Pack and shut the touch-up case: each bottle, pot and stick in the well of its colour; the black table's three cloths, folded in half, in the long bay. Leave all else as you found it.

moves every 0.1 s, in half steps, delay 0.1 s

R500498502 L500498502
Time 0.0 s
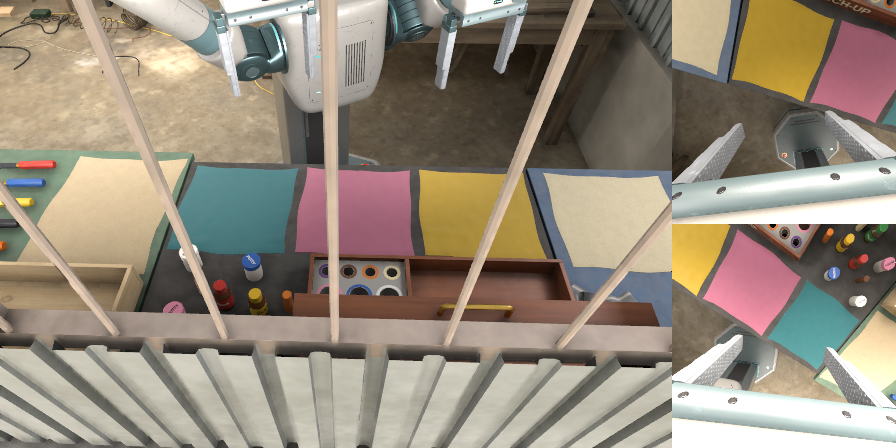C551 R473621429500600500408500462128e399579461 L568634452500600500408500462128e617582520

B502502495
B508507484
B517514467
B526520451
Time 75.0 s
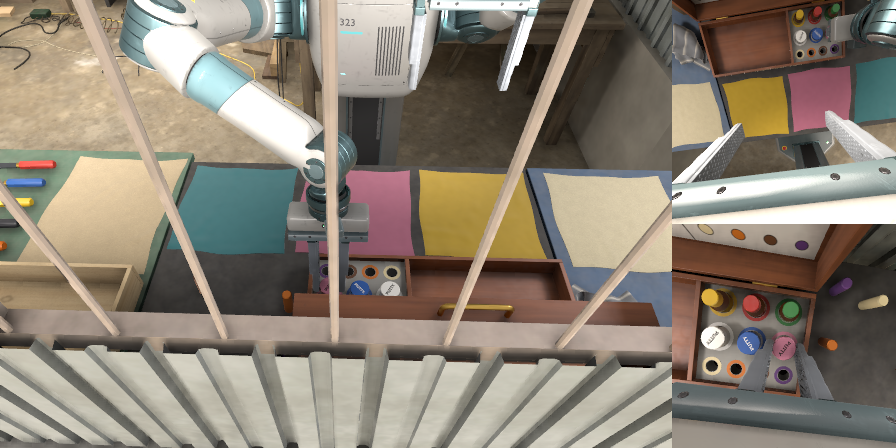C551 R497683360499598479400500504034e432592423 L548607404500600500400500504128e620554446

R500512502
R500510502
R500508502
hold
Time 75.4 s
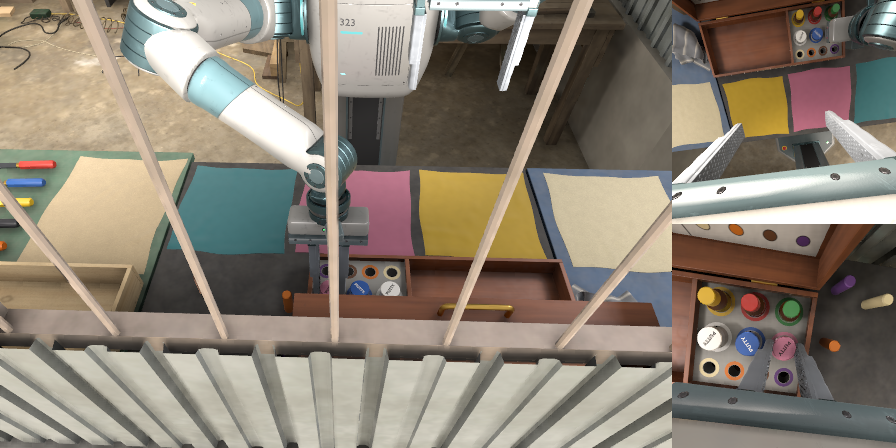C551 R497685360499598479400500504035e432593422 L548607404500600500400500504128e620554446

hold
hold
R500498502
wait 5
R498498502500500500509
hold
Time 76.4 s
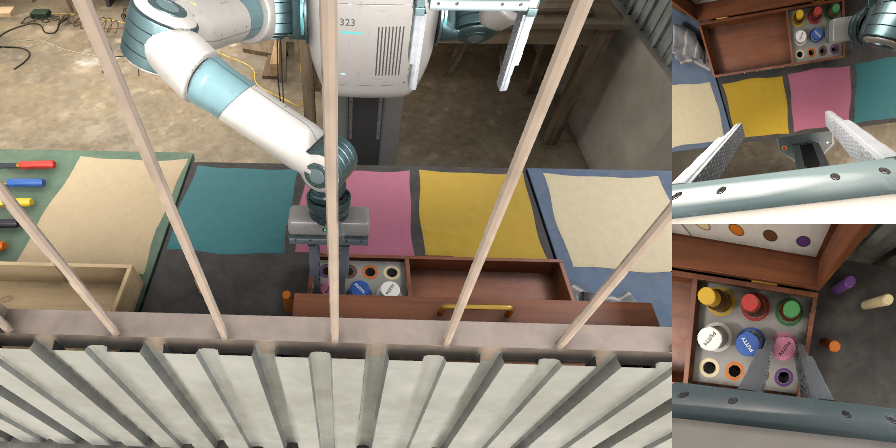C551 R497685360499598479400500504034e432593422 L548607404500600500400500504128e620554446

hold
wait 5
R498500502
hold
hold
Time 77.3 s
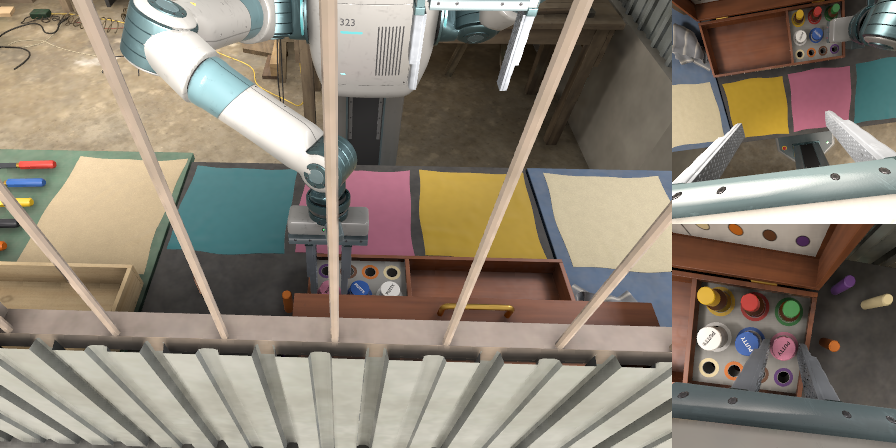C551 R497685360499598479400500504043e432593422 L548607404500600500400500504128e620554446

R498488502
R498472502
R491448498
R480434489498500500497
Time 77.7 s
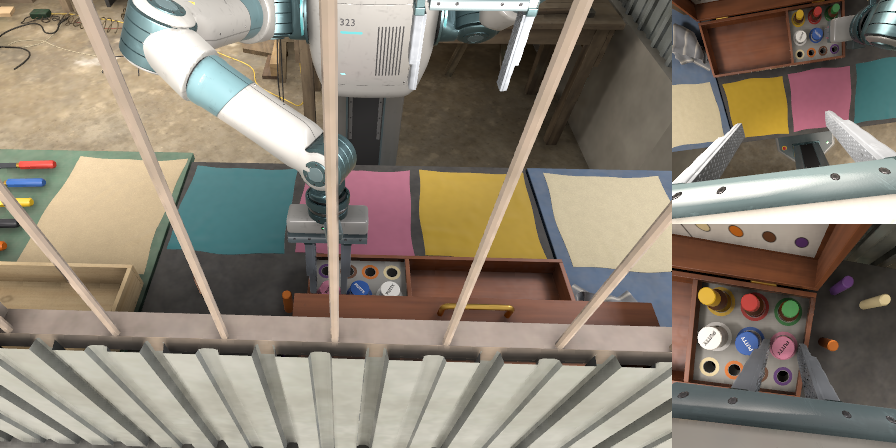C551 R496683360499598479400500504043e431593422 L548607404500600500400500504128e620554446

R450442471
R420460452
R395480436
R381492430e456528506
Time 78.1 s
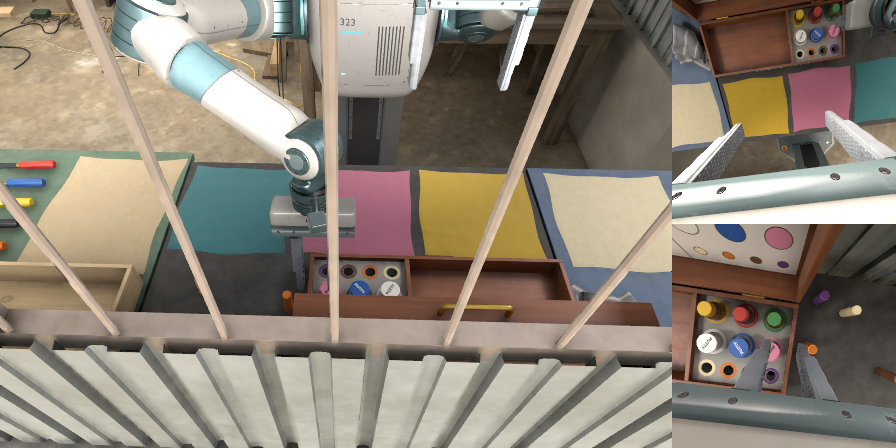C551 R489675356499598479400500504040e428590425 L548606404500600500400500504128e620554446

R379496429e462528505
R377500429500500500497
R386512433
R395528440
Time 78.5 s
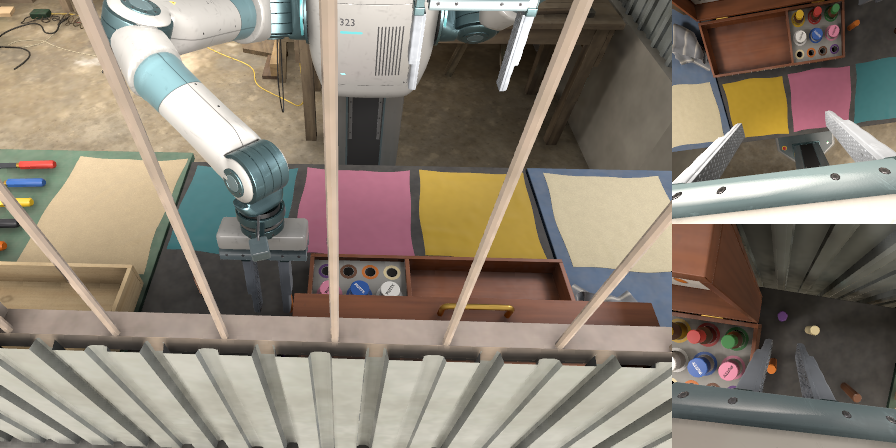C551 R471675344499598479400500504037e421594426 L548607404500600500400500504128e620554446

R427548456
R457562475
R482558491
R496546499
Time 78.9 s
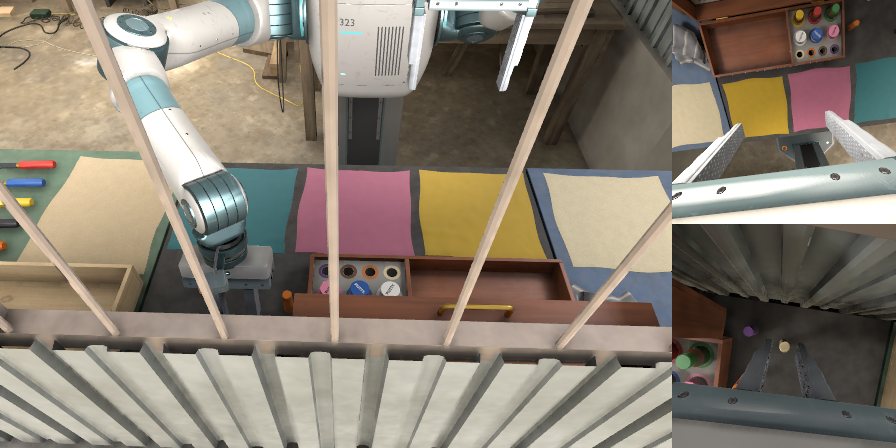C551 R459682337500598480400500504037e418601425 L548607404500600500400500504128e620554446

R500528502
hold
hold
hold
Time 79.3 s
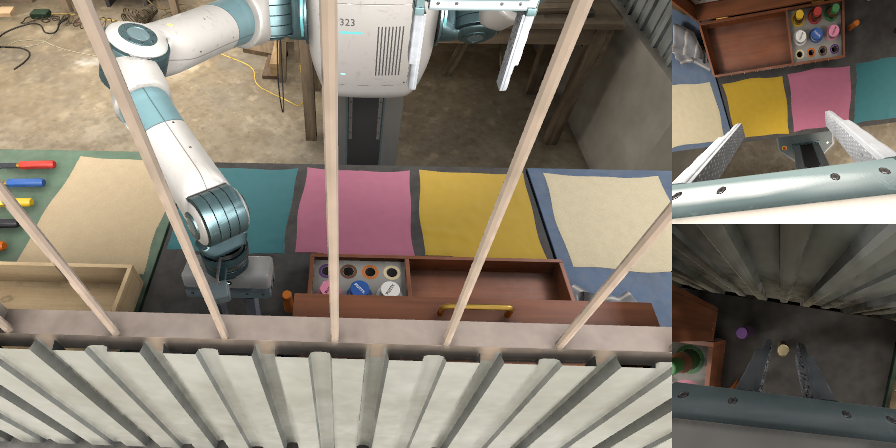C551 R459687337499598479400500504037e417605424 L548606404500600500400500504128e620554446

hold
R500496502500500500497
hold
R500496502500500500497
hold
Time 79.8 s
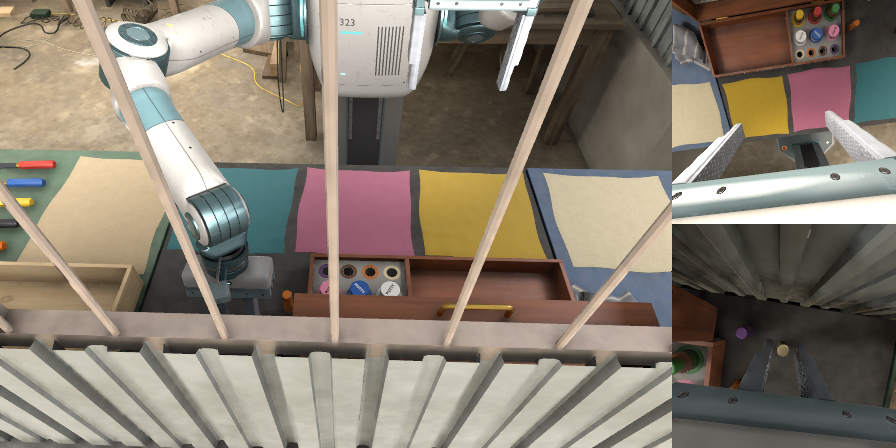C551 R459687337499598479400500504034e417605424 L548607404500600500400500504128e620554446

R500498502498500500497
hold
R500498502500500500497
hold
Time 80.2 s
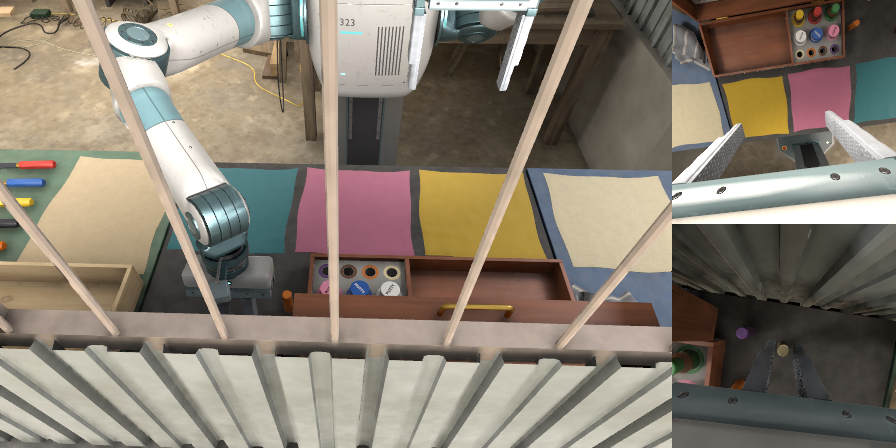C551 R459687337499598479400500504028e417605424 L548607404500600500400500504128e620554446

R502498502500500500497
hold
R501498504500500500497
hold
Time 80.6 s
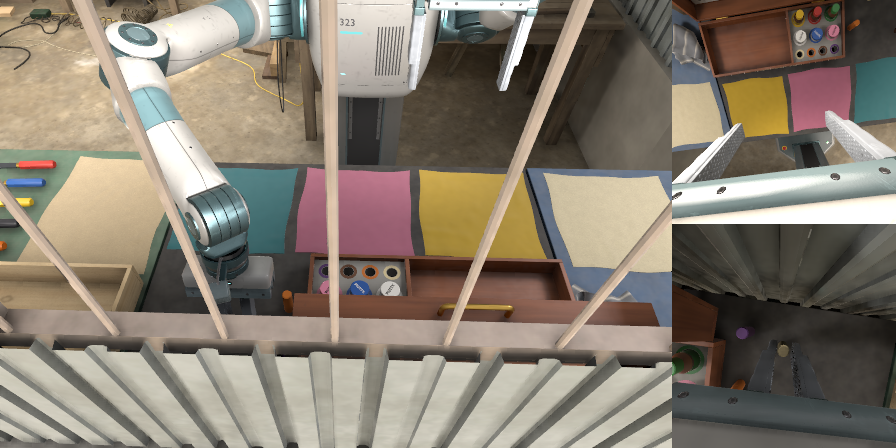C551 R459687337499598479400500504022e417605424 L548607404500600500400500504128e620554446

R500498502500500500497
R500498502
R500498502500500500497
hold
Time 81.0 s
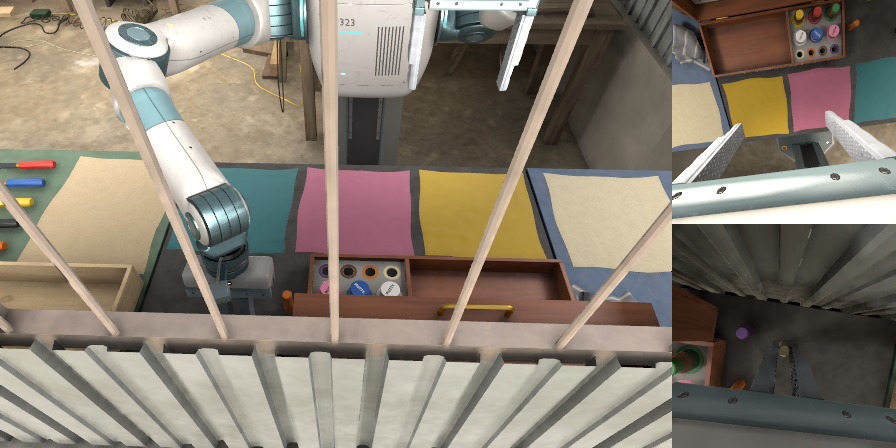C551 R459687337499598479400500504017e417605424 L548607404500600500400500504128e620554446

R500496502500500500497
hold
R500498502500500500497
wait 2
R500488502
R500474502
R500448502
R503424504e509466506
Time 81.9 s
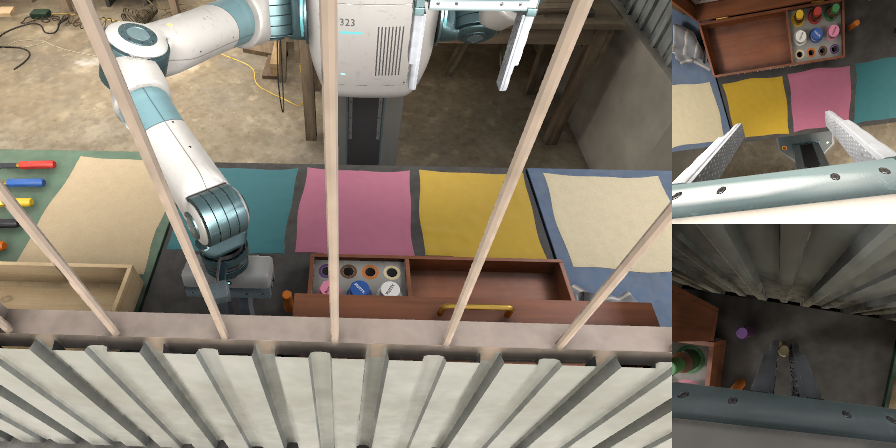C551 R459686337499598479400500504017e417604424 L548607404500600500400500504128e620554446

R512402508e514450510
R525392516
R554408531
R583436544
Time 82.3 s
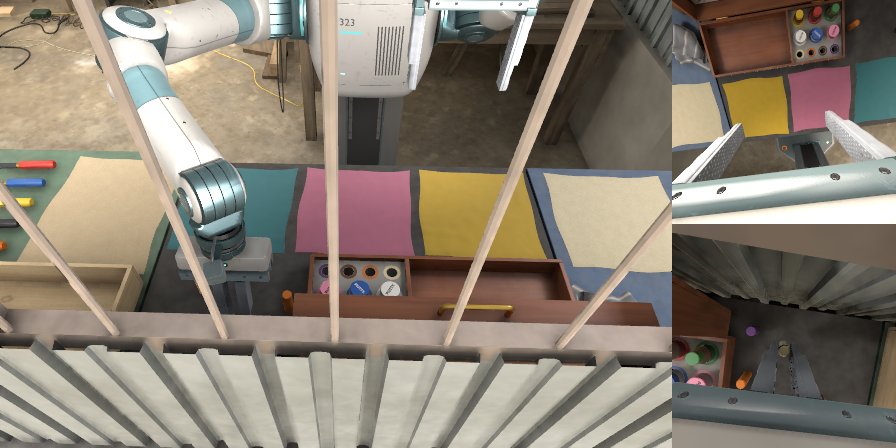C551 R460674338499598479400500504017e418597426 L548606404500600500400500504128e620554446

R606466556
R617484562
R620494565e548472493
R622496565e555472492
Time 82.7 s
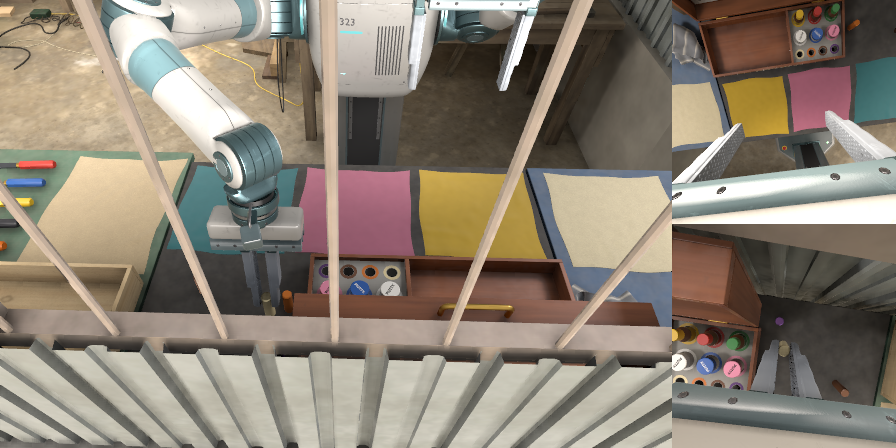C551 R474666345499598479400500504017e423591426 L548607404500600500400500504128e620554446

R622498565500500500500
R624500565
R624500565
R624500565
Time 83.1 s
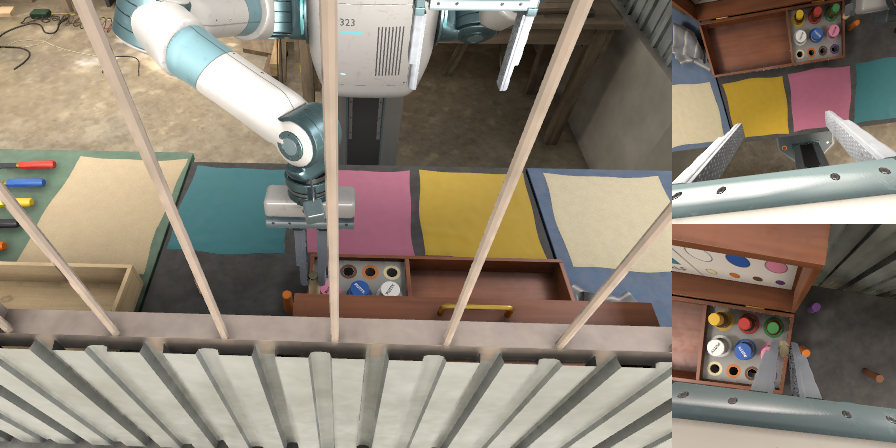C551 R493666354499598479400500504017e431586425 L548607404500600500400500504128e620554446

R622498565e579480490
R622500565
R617510564
R608524557
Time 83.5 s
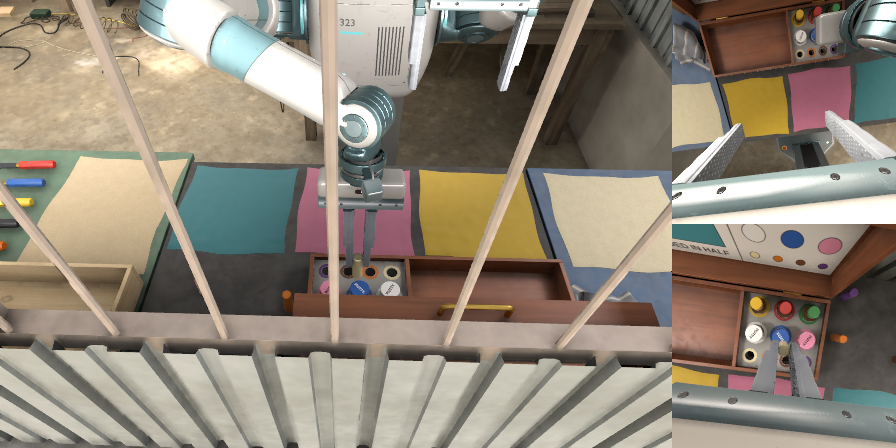C551 R512666364499598479400499504017e443582424 L548607404500600500400500504128e620555446

R581544544
R550558529
R523556516
R510544508
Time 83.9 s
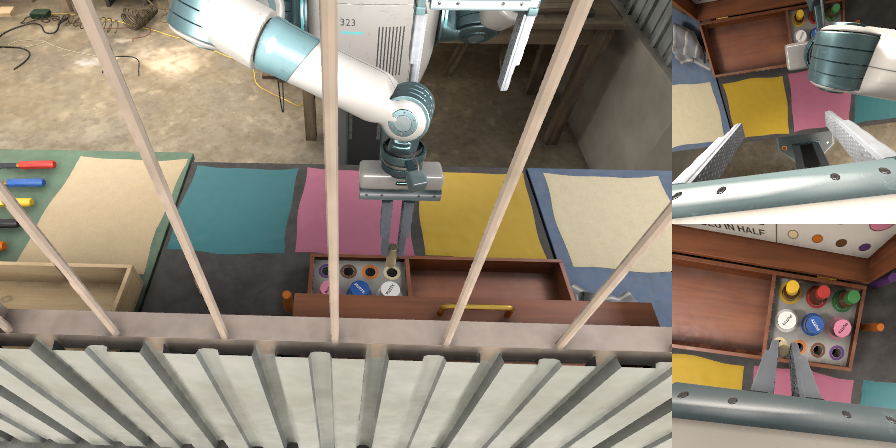C551 R526671371498598479400499504017e453583422 L548607404500600500400500504128e620555446

R503526506
hold
hold
R498500502
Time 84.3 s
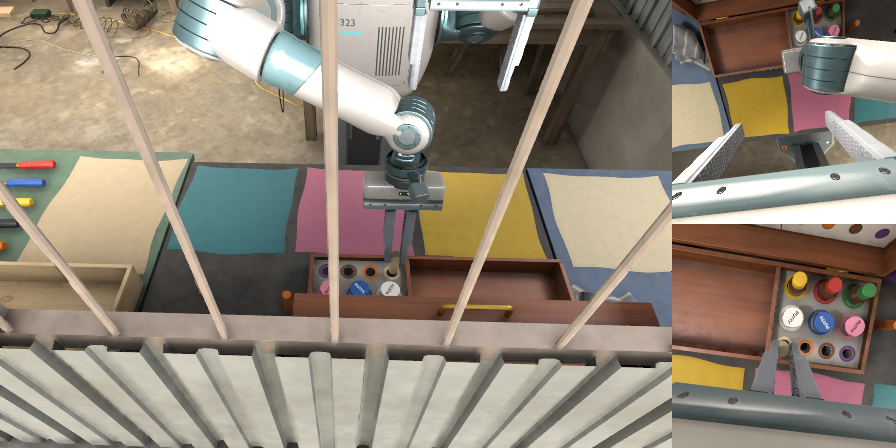C551 R527677372499598479400500504017e454586420 L548607404500600500400500504128e620555446

R498498500500502500500
hold
R498498502
hold
hold
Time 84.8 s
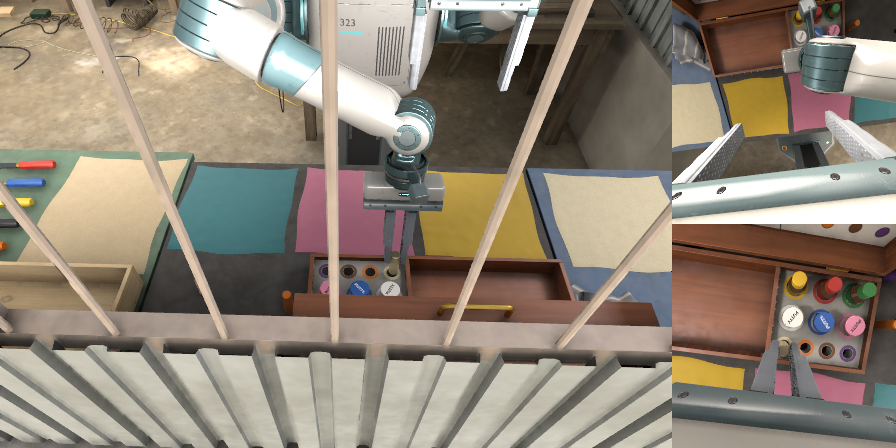C551 R527677372499598479400500505017e454586420 L548607404500600500400500504128e620555446

R496500503
R496502503
R496506503
R496510503
R498512502e504504497
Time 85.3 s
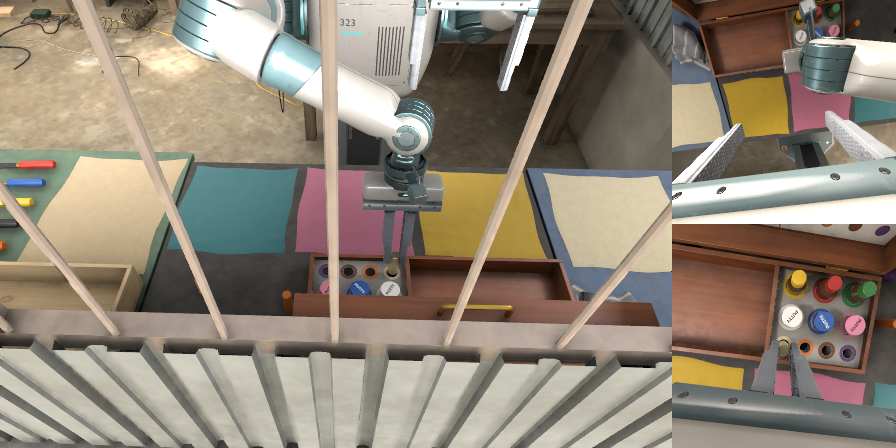C551 R527678372498598479400500505017e454586420 L548607404500600500400500504128e620555446

R498512502
R500512502
R498514502
R498514502
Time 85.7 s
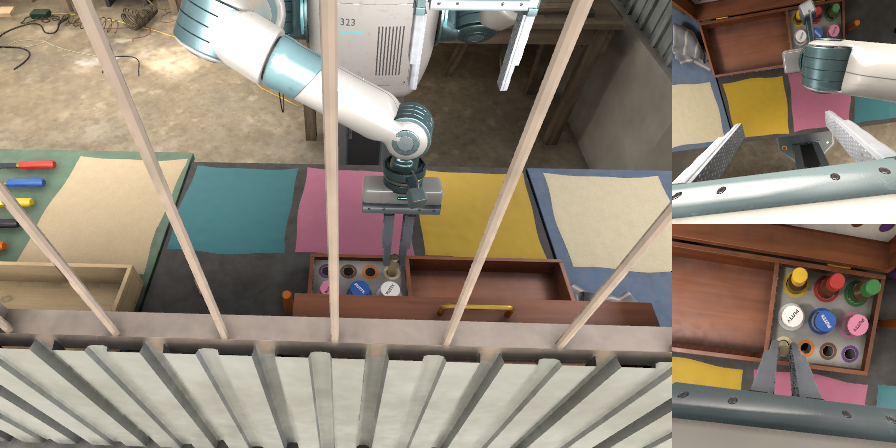C551 R527680372499598479400500505017e455587420 L548607404500600500400500504128e620554446

R498514502
R498514502
R498514502
R498514502
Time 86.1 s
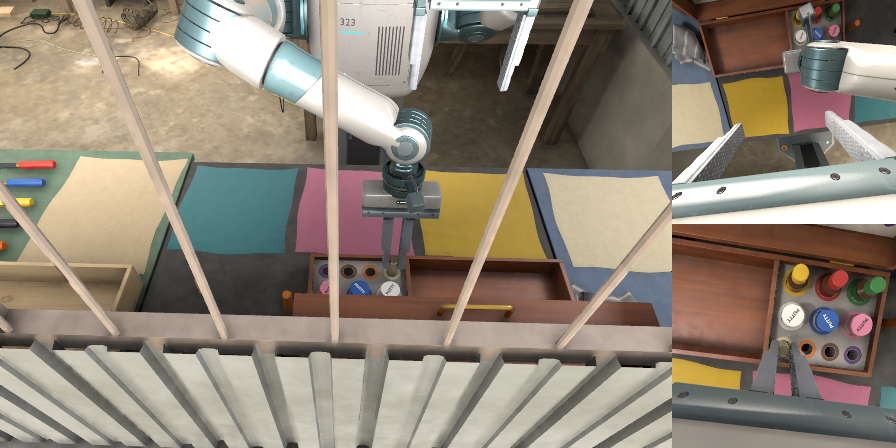C551 R527683372498598479400500505017e455588419 L548607404500600500400500504128e620554446

R500512500
R500512502
R500512502
R498508502
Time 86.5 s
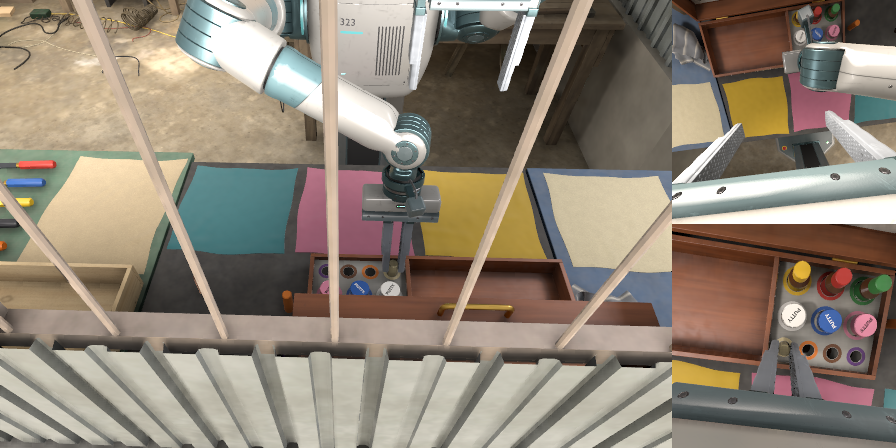C551 R527685372499598479400500505017e455589419 L548607404500600500400500504128e620554446

hold
hold
R498500502500500500508
hold
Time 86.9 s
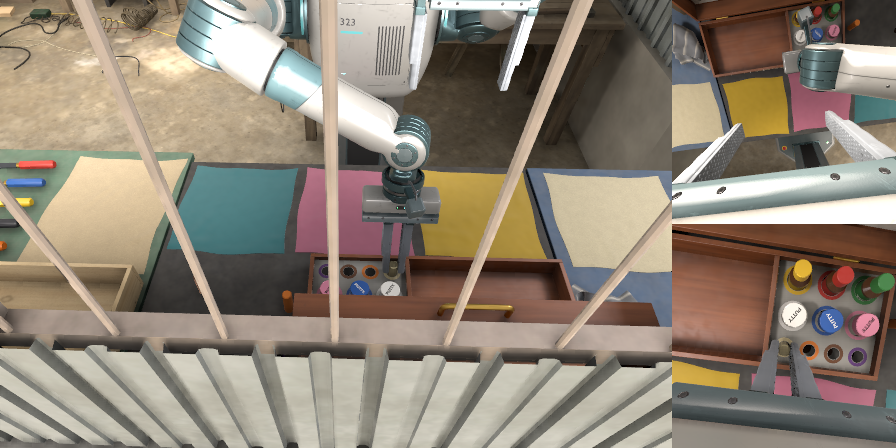C551 R527686372499598479400500505022e455590419 L548607404500600500400500504128e620554446

hold
R498498502
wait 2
R498488500
R498476500
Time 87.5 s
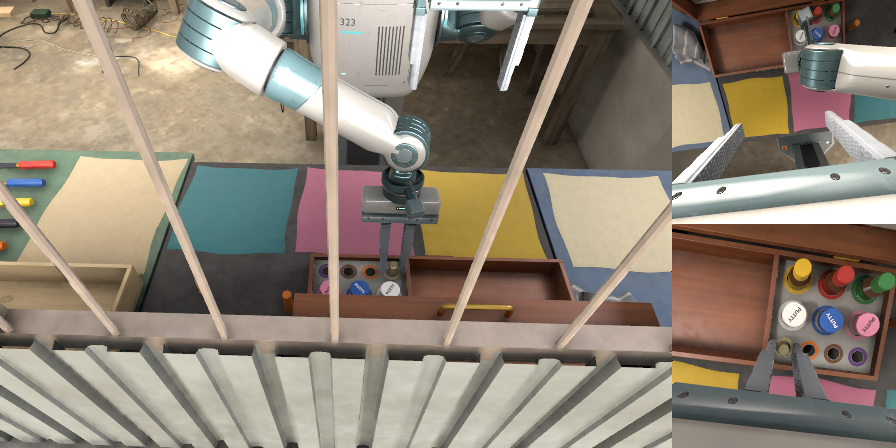C551 R527686372499598479400500505025e455590419 L548607404500600500400500504128e620554446

R492456499
R479442496500500500503
R446446485
R414462475e430488515
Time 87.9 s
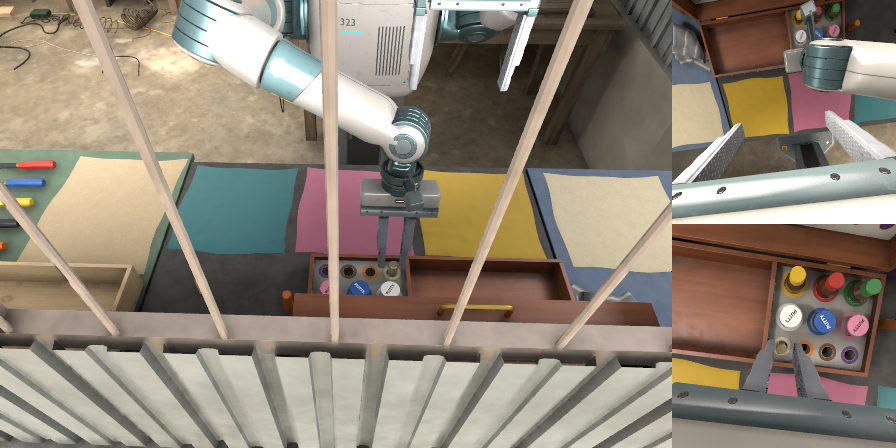C551 R526680371499598479400500505028e454588420 L548607404500600500400500504128e620554446

R387482470e411500516
R376492466500500500503e406506517
R372496465e404514518
R372496465e406516519
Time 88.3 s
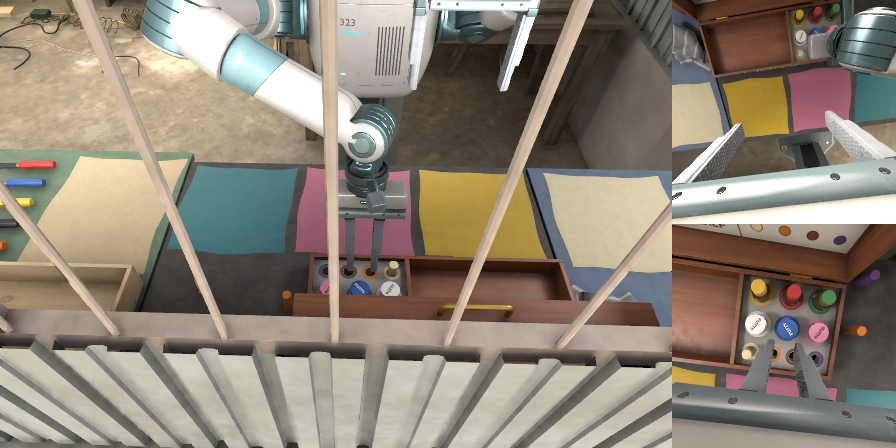C551 R509677367499598479400500505031e442586422 L548607404500600500400500504128e620555446

R372498465500500500500e410520521
R372500465500500500503e415522522
R378510465e422526520
R388520468e434530516
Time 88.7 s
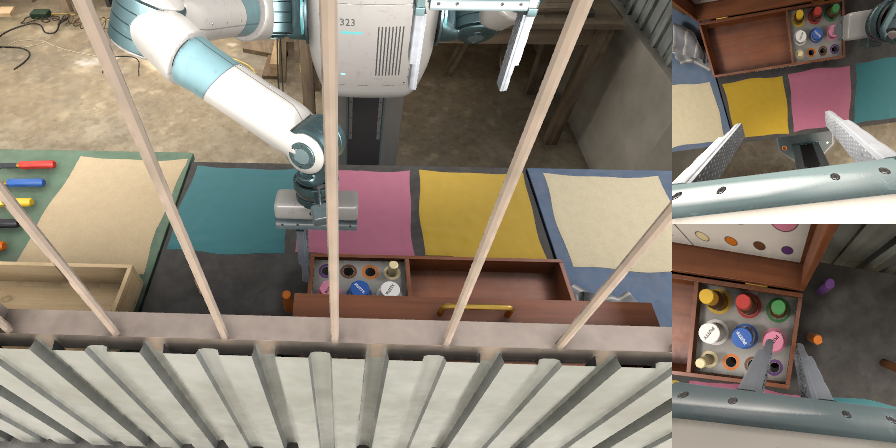C551 R490677361499598479400500505034e427588426 L548607404500600500400500504128e620555446

R421538478e454534506
R453550486e475536496
R479552498e492530491
R494540499
